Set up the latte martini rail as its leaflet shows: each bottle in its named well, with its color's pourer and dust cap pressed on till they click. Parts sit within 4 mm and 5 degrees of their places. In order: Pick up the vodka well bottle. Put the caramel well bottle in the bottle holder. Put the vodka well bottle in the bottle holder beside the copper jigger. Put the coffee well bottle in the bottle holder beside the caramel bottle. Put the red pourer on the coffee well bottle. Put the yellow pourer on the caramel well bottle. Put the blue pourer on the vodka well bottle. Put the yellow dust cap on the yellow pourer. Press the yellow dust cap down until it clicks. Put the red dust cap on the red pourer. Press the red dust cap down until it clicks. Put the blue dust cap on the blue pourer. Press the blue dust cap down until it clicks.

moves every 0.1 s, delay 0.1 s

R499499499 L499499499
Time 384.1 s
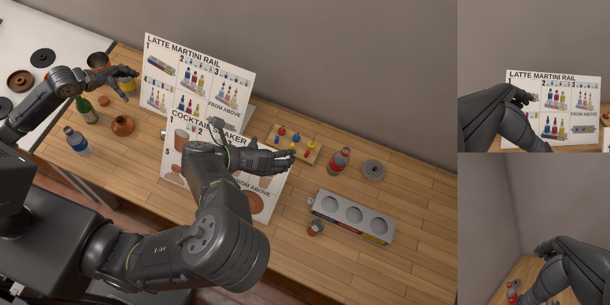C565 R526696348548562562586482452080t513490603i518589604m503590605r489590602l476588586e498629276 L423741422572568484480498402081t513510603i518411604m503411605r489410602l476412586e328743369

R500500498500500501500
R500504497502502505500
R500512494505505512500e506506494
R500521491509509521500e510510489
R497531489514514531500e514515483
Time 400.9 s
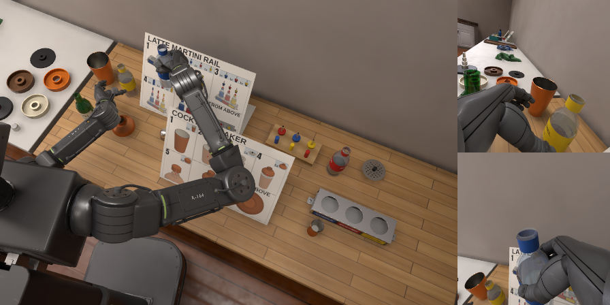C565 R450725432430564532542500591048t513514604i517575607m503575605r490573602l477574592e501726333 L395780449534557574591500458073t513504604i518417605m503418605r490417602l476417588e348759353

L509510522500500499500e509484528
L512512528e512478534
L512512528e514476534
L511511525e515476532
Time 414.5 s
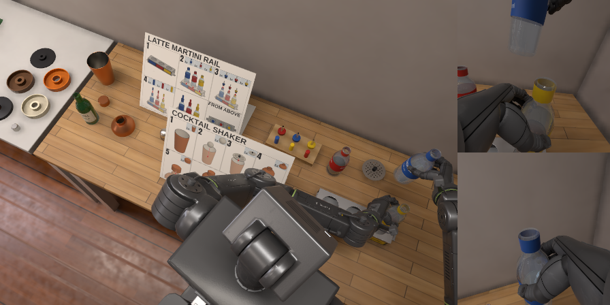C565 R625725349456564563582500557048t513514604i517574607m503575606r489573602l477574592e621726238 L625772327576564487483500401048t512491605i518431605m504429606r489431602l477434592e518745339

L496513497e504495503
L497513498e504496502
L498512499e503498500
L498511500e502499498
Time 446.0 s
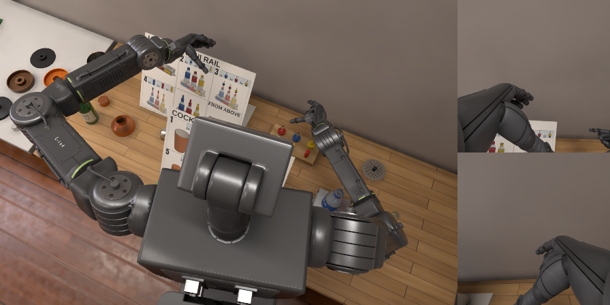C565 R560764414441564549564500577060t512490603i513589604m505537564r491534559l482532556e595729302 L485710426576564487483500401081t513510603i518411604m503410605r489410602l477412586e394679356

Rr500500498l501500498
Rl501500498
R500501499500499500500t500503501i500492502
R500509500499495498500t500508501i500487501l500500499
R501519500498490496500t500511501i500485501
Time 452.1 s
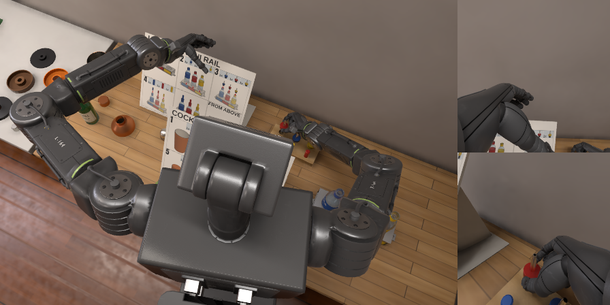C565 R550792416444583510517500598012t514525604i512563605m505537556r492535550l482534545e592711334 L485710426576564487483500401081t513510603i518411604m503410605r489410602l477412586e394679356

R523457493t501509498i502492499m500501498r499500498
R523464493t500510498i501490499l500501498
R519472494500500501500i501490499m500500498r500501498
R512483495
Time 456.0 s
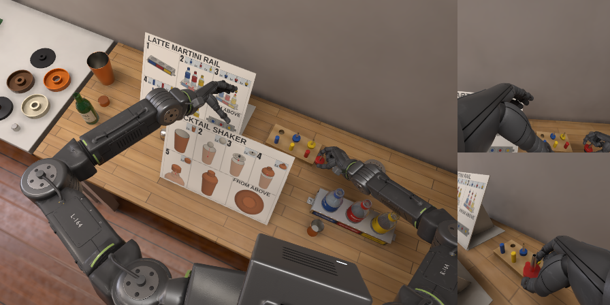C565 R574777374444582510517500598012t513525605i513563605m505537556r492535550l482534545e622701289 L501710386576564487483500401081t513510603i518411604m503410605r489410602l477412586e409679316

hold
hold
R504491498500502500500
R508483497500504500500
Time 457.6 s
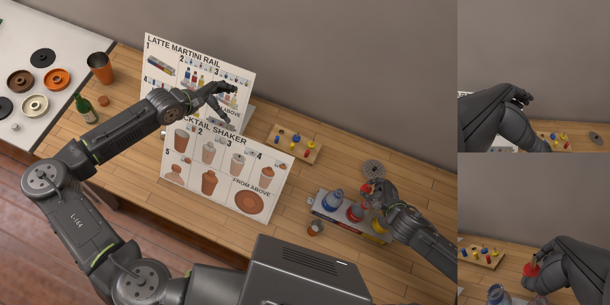C565 R601755340455583533557498582011t514526605i513563605m505537553r492536548l482535543e641690247 L501710386576564487483500401081t513510603i518411604m503410605r489410602l477412586e409679316

R513501480
Rt500506499i500493499
Rt500503499i500496499m500500501
Rt500504499m500500502r500499501l500499501
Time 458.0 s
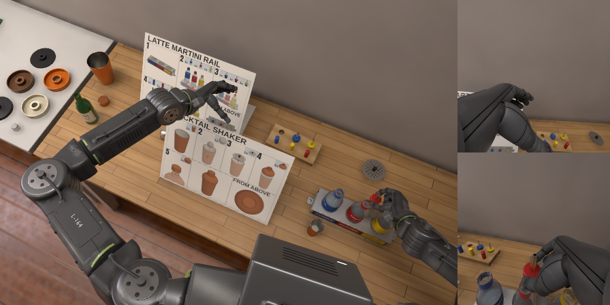C565 R605755333455583533557499582012t514526605i513563605m505538553r492536548l482535543e643683242 L501710386576564487483500401081t513510603i518411604m503410605r489410602l477412586e409679316

R499500498m500500503r500499502l500499502
hold
hold
R497504500500500499500
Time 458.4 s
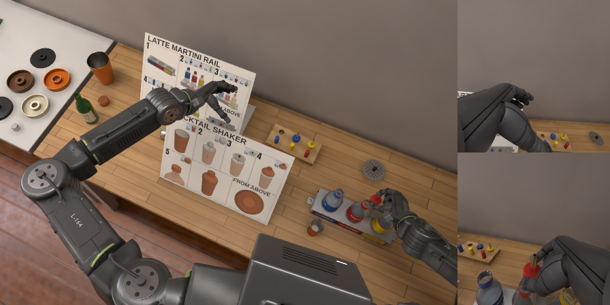C565 R605755333455583533557499582012t514525604i513563605m505537556r492535549l482534545e643683242 L501710386576564487483500401081t513510603i518411604m503410605r489410602l477412586e409679316

R494508500
R493511501
R494511500500501499500
R496510500e498509505
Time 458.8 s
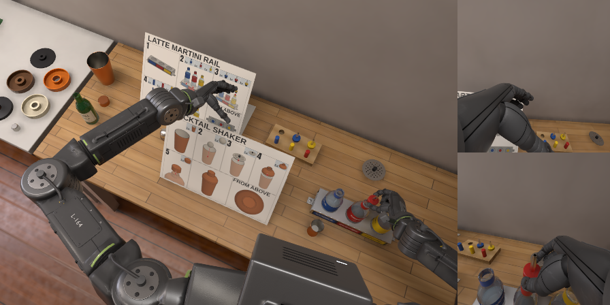C565 R604758334456584532557498582012t514525604i513563605m505538556r492535550l482534545e642685242 L501710386576564487483500401081t513510603i518411604m503410605r489410602l477412586e409679316

R498509499e499505505
R499509499e499505504
R500509499
hold
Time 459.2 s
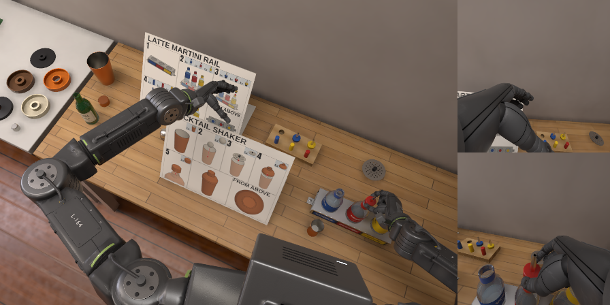C565 R604761334456584533558498582012t514525604i513563605m505538556r492535550l482534545e642687244 L501710386576564487483500401081t513510603i518411604m503410605r489410602l477412586e409679316

hold
hold
hold
R499504498t500506499i500494500m500499501r500500501l501500501
R499508498t501511497i501490498m500499500r499500500l501500500
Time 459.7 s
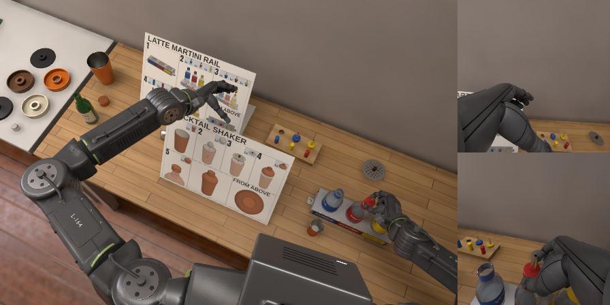C565 R604762334456584533558498582012t514525604i513563605m505537556r492535550l482534545e642688244 L501710386576564487483500401081t513510603i518411604m503410605r489410602l477412586e409679316

R499510498t501511497i501488498m500500498r499500499l500500499
R500510499t501511497r500500498
R499509499i501488498l500500498
R499508499m500501498r500501498l500501498
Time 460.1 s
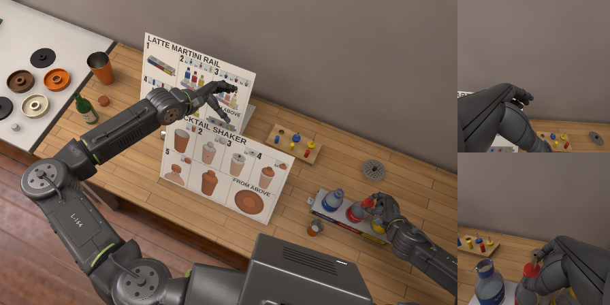C565 R603765334456584533558498582011t514526604i512563605m505537554r492535549l482534544e641690244 L501710386576564487483500401081t513510603i518411604m503410605r489410602l477412586e409679316

R499508498t500514496i502485497
R500507498t499516494i502482496
Rt499518493i502480495
R500504499t499520492i502477493
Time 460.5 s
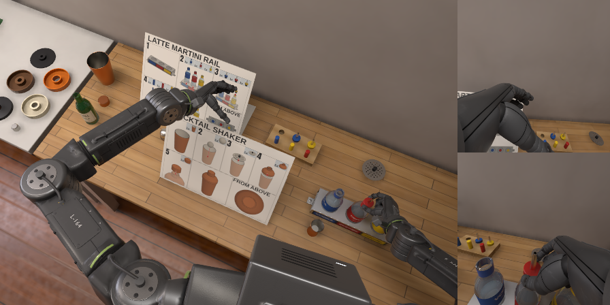C565 R603766334456584533558497582010t516528604i513563605m505538553r491536547l481535543e641691244 L501710386576564487483501401081t513510603i518411604m503410605r489410602l477412586e409679316

R500500498t499522491i503474492
R500496498t500523491i504473492
R500493498t500523490
R500490498
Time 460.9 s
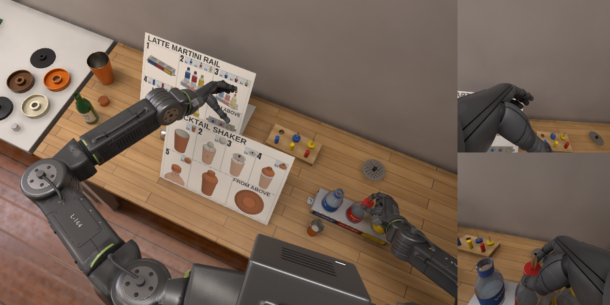C565 R603766334456584533558498582010t515527604i514562605m505538553r491536547l481535543e641691244 L501710386576564487483500401081t513510603i518411604m503410605r489410602l477412586e409679316

R500490499t500517494i501481495
Rt502519493i500479494
Rt503522491i501476492
Rt504525490i503474492
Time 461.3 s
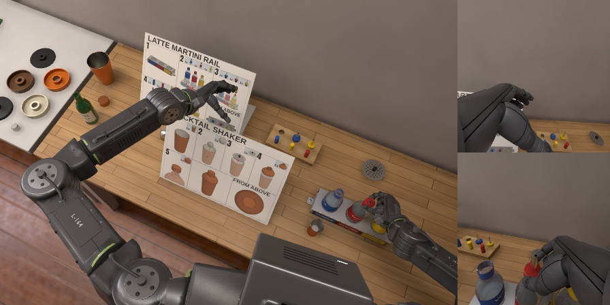C565 R604764334456584533558498582010t513527604i512562605m505538553r491536547l481535543e641689244 L501710386576564487483500401081t513510603i518411604m503410605r489410602l477412586e409679316

hold
hold
hold
hold
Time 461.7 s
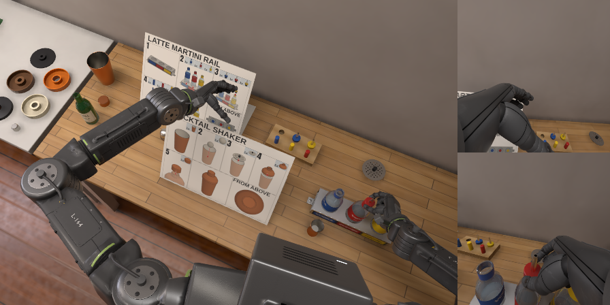C565 R604763334456584533558498582010t513527604i513562605m505538553r491536547l481535543e641689244 L501710386576564487483500401081t513510603i518411604m503410605r489410602l477412586e409679316

hold
hold
Re498505496
Re496511490
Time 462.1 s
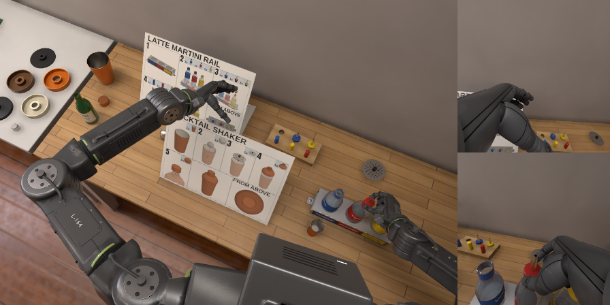C565 R604763334456584533558498582010t513527604i513562605m505538553r491536547l481535543e641689244 L501710386576564487483500401081t513510603i518411604m503410605r489410602l477412586e409679316

Re493518485
Re490524481
Re487528479
Re483532477
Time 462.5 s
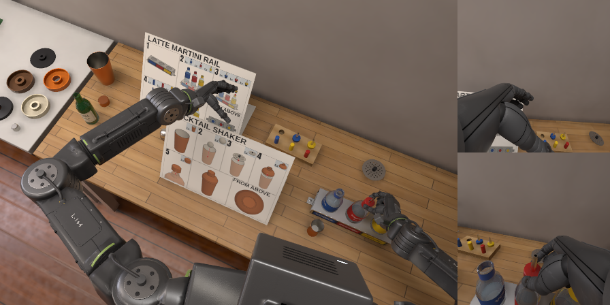C565 R603763334456584532557498582010t513527604i513562605m505538553r491536547l481535543e640694240 L501710386576564487483500401081t513510603i518411604m503410605r489410602l477412586e409679316

Re478536475
Re473541475
Re467544475
Re461548477
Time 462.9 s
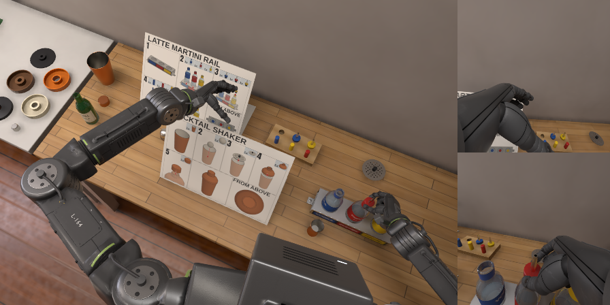C565 R603763334456584532558499582010t513527604i513562605m505538553r491536547l481535543e634704233 L501710386576564487483500401081t513510603i518411604m503410605r489410602l477412586e409679316

Re454550480
Re457543486
hold
hold
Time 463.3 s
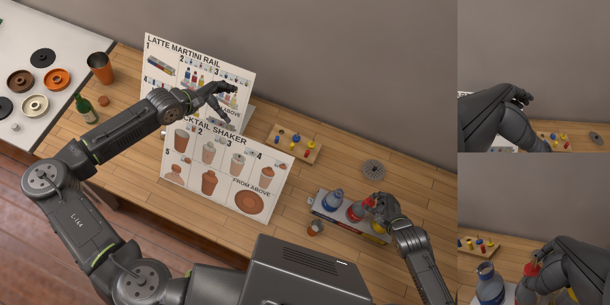C565 R604763334456584533558498582010t513527604i513562605m505538553r491536547l481535543e622718226 L501710386576564487483500401081t513510603i518411604m503410605r489410602l477412586e409679316

hold
hold
hold
hold
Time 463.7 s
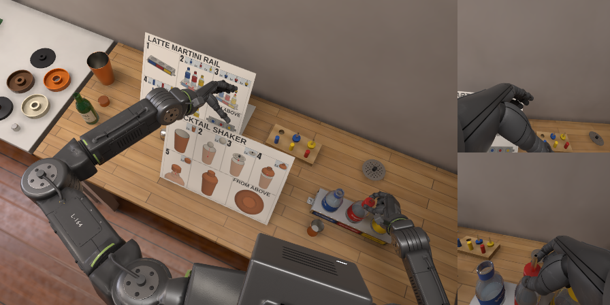C565 R604763334456584533558498582010t513527604i513562605m505538553r491536547l481535543e618722225 L501710386576564487483500401081t513510603i518411604m503410605r489410602l477412586e409679316

R499502498t504524489
R499505498t503519493i502480495
R499505498t501507498i501493499
Rt499499500i500501500
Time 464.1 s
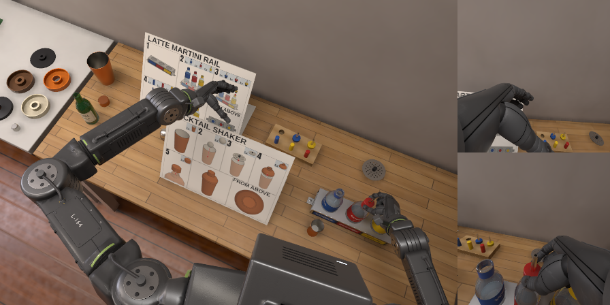C565 R604765334456584533558498582010t514527604i513562605m505538553r491536547l481535543e618722225 L501710386576564487483500401081t513510603i518411604m503410605r489410602l477412586e409679316

R499500499t499499500
Rt499498500i500502500
Rt500498500i500502500
Rt500493500i500505500m500500501r500499501l500500501
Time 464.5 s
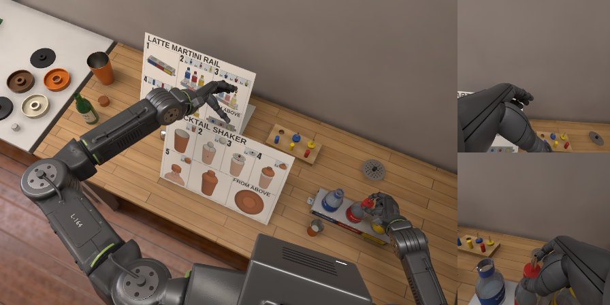C565 R603765334456584533558498582014t513524605i513565605m505538553r491536547l481535543e617722225 L501710386576564487483500401081t513510603i518411604m503410605r489410602l477412586e409679316

Rt500489500i500506500m500499504r500499504
Ri500504500m500500505r500499503l501498504
Ri500500499m500500505r500499506l501497504
R501499498i500497500m500500505l501498504
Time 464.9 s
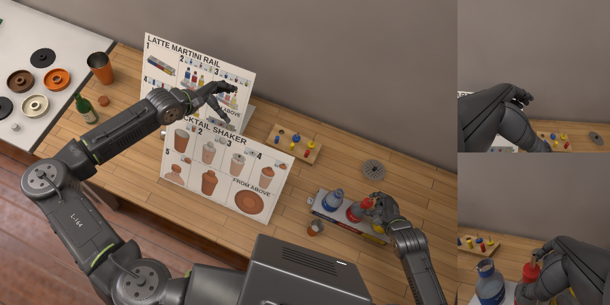C565 R603765334456584533558498582027t513515605i513570605m505538557r492535550l482534545e617722225 L501710386576564487483500401081t513510603i518411604m503410605r489410602l477412586e409679316

R505495495i500496500m500499504r500499504l500500503
R510491491i500496501m500499503r500500502l500500502
R518484486t499500500i500497500m500499502
R525479484501500501500t499499500i500499500l500500501
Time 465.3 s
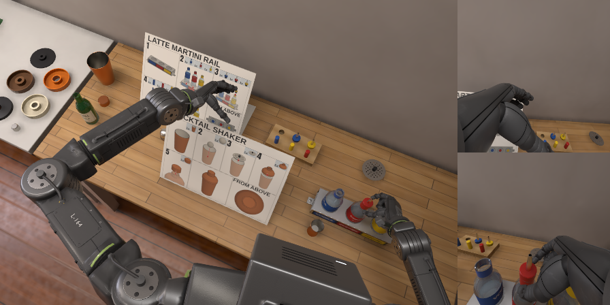C565 R605764332456584533558498582025t513513605i513566606m505537561r492534555l482533549e618721224 L501710386576564487483500401081t513510603i518411604m503410605r489410602l477412586e409679316

R529478489504501505500i500501500
R530479498507503510500i500501500
R530481507510504514500
R530482512511505516500
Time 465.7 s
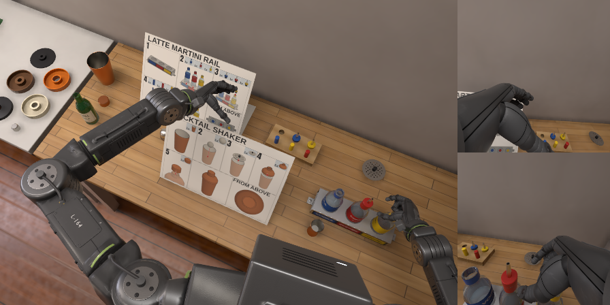C565 R613758330453581536559498581026t512513605i513566605m505536562r492534555l482533550e624712220 L501710386576564487483501401081t513510603i518411604m503410605r489410602l477412586e409679316

R526484512511505515500
R522487510509505513500
R514492506
R508495502
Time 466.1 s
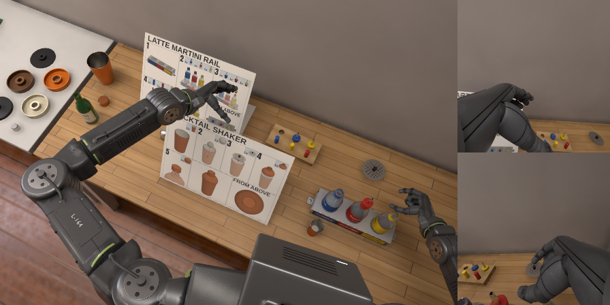C565 R621752334442566547563500578026t512512605i513566605m505536562r492534555l482533550e631705222 L501710386576564487483500401081t513510603i518411604m503410605r489410602l477412586e409679316

hold
hold
R499499499501500500500
hold
hold
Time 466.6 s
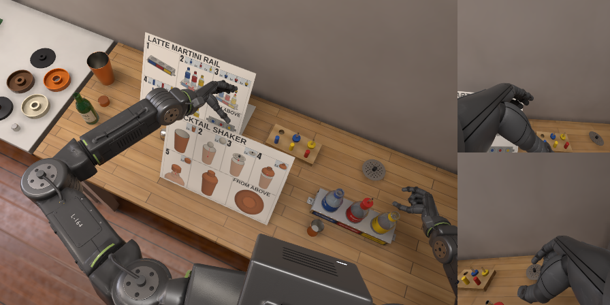C565 R623751335441564549564500577026t512512605i513566605m505536562r492534555l482533550e632703223 L501710386576564487483500401081t513510603i518411604m503410605r489410602l477412586e409679316

hold
B500499501
B502495510
B506486527
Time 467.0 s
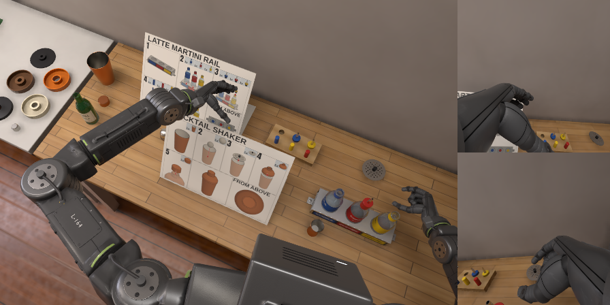C565 R622751335441564549564500577026t512512605i513566605m505536562r492534555l482533550e632703223 L501710386576564488483500401081t513510603i518411604m503410605r489410602l477412586e409679316

R501500500 B511477546
B514471559
B516469564
B515470560
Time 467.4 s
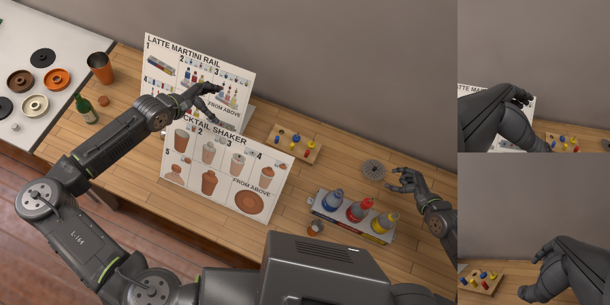C565 R618751352435564541553500585026t512512605i513566605m505536562r492534555l482533550e641703240 L491710386577564498497500400081t513510603i518411604m503410605r489410602l477412586e410679307

B512475550
B507484533
B503492516
B502492515
